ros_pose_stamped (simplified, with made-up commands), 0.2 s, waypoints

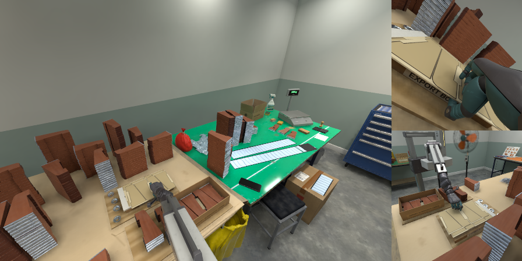R 724 -194 38, 38 -6 -92, 91 -17 38, 25, tips 16 17 106, 16 79 105, 6 36 86, -8 31 79, -18 33 71. Base. Camera 19 107 904, 63 -62 -48, -70 -71 0
pose: {position: {x: 0.7241, y: -0.1940, z: 0.0381}, orientation: {x: 0.754, y: 0.627, z: 0.127, w: 0.148}}
gripper: {position: 0.0254}
thumb: {thumb_x: 0.0164, thumb_y: 0.0173, thumb_z: 0.1064}
index: {index_x: 0.0162, index_y: 0.0792, index_z: 0.1046}
middle: {middle_x: 0.0060, middle_y: 0.0363, middle_z: 0.0864}
ring: {ring_x: -0.0084, ring_y: 0.0313, ring_z: 0.0785}
little: {little_x: -0.0183, little_y: 0.0326, little_z: 0.0705}
base: {forward: 0.0000, left: 0.0000, turn_left: 0.000}

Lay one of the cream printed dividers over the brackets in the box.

pose: {position: {x: 0.7235, y: -0.1937, z: 0.0400}, orientation: {x: 0.754, y: 0.627, z: 0.127, w: 0.147}}
gripper: {position: 0.0215}
thumb: {thumb_x: 0.0163, thumb_y: 0.0203, thumb_z: 0.1049}
index: {index_x: 0.0162, index_y: 0.0756, index_z: 0.1046}
middle: {middle_x: 0.0059, middle_y: 0.0367, middle_z: 0.0864}
ring: {ring_x: -0.0084, ring_y: 0.0312, ring_z: 0.0782}
little: {little_x: -0.0180, little_y: 0.0328, little_z: 0.0710}
base: {forward: -0.0001, left: -0.0001, turn_left: 0.000}
